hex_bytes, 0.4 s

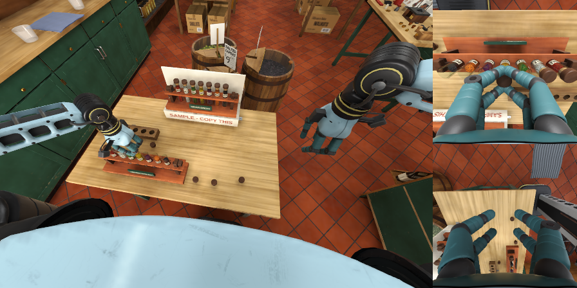R 270 374 225, 0 100 0, -17 0 -98, 30, tips 19 -23 131, 19 23 131, -19 23 131, -19 -23 131. L -324 525 284, 1 100 0, -99 1 17, 0, tips 19 5 130, 19 -5 131, -19 -7 130, -19 3 131. Base. Head 9 59. Camera 686, 0 86 51, 100 0 0

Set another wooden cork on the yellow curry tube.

800800800800800800BC38008008008008008008008008008008008007FE7FD843800800800FFF800800800800800800800800800800800800800800800800800
